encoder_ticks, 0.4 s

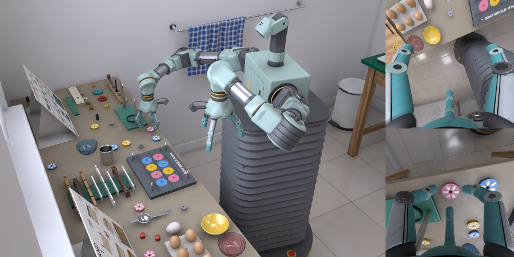R joints 73 50 -81 93 -134 104 127, 515 -316 35, 0 0 -100, 47 89 0, 57, tips 0 -37 147, 32 18 147, -32 18 147. L joints 125 58 -89 118 -111 138 -58, 358 289 354, 0 0 -100, 34 -94 0, 142, tips 0 82 147, 71 -41 147, -71 -41 147. Torso joints 325. Base. Camera 744 1427 1200, -21 -80 -56, -97 26 -1
2875,2621,1126,3105,525,3230,3495,57,0,-37,147,32,18,147,-32,18,147,3466,2712,1036,3387,785,3614,1389,142,0,82,147,71,-41,147,-71,-41,147,325,0,0,2048

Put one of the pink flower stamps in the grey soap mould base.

2862,2617,1127,3095,523,3217,3495,57,0,-37,147,32,19,147,-32,19,147,3466,2712,1036,3387,785,3614,1389,142,0,82,147,71,-41,147,-71,-41,147,325,0,0,2048
